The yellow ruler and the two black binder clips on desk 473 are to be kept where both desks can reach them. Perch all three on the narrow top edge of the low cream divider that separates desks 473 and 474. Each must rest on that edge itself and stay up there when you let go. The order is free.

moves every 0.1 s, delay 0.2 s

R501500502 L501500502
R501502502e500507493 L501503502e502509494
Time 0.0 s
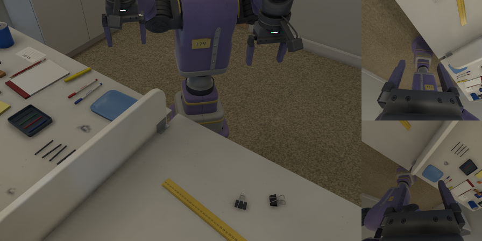C546 R469604413500600500401500485068e454580463 L552616411500600500401500485068e574582462

R501508501e496519488 L501509502e508521488
R501516500e496526487 L501516501e511533485
R501522501e497526492 L501523501e510539484
R501526502e497525495 L501527502e510541485
R501526502e498524496 L501527502e508540486
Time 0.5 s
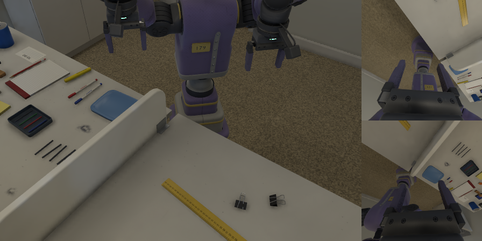C546 R469609413500600500401500485068e451586460 L552621410500600500401500485068e577589458

R501522502e501522495 L501522502e503535488
R501521502e501522495 L501521502501500500500e501533489
R501520502e501521495 L501521503e501529491
R501520502e501520496 L501520503e502525494
R501518503e502520496 L501518503e501521496
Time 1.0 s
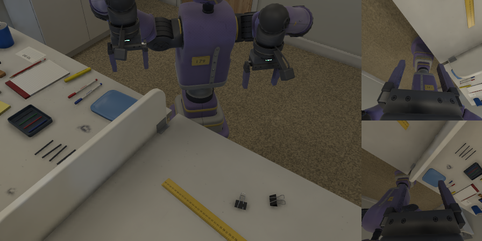C546 R469623413500600500401500485068e449600459 L552635410500600501401500485068e582609452

R501515503e503519496 L500515503e499519497
R501509503e505514496 L500509502499500500500e498514497
R501502503
L501500503
L501500503
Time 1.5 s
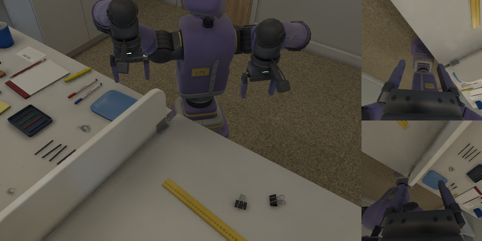C546 R469631413500600500401500485068e449610459 L552642411500600500401501485068e583620451

hold
hold
L503504496499503499497
L505508491498507496491e494500498
L508513487497511494500e494498499
